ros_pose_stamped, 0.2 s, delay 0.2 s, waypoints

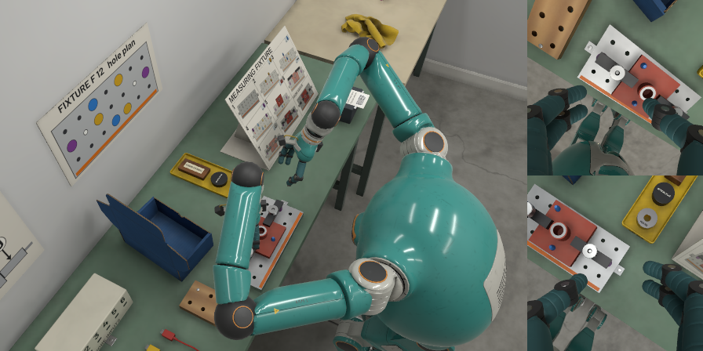R 410 -24 189, 32 20 -92, 59 -81 3, 60, tips 0 -39 145, 12 38 147, -12 38 147. L 413 204 186, 1 0 -100, 53 -85 0, 60, tips 0 39 145, 12 -38 147, -12 -38 146. Base. Camera 81 766 1272, 28 -54 -79, -89 -45 -1
right_pose: {position: {x: 0.4102, y: -0.0238, z: 0.1887}, orientation: {x: -0.932, y: -0.305, z: -0.189, w: 0.048}}
right_gripper: {position: 0.0599}
right_thumb: {thumb_x: 0.0000, thumb_y: -0.0391, thumb_z: 0.1453}
right_index: {index_x: 0.0115, index_y: 0.0379, index_z: 0.1465}
right_middle: {middle_x: -0.0115, middle_y: 0.0379, middle_z: 0.1468}
left_pose: {position: {x: 0.4132, y: 0.2036, z: 0.1861}, orientation: {x: -0.961, y: -0.278, z: -0.003, w: 0.001}}
left_gripper: {position: 0.0600}
left_thumb: {thumb_x: 0.0000, thumb_y: 0.0389, thumb_z: 0.1453}
left_index: {index_x: 0.0115, index_y: -0.0384, index_z: 0.1468}
left_middle: {middle_x: -0.0115, middle_y: -0.0381, middle_z: 0.1463}
base: {forward: 0.0000, left: 0.0000, turn_left: 0.000}

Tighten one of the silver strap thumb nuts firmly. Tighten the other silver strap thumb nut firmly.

finished: true
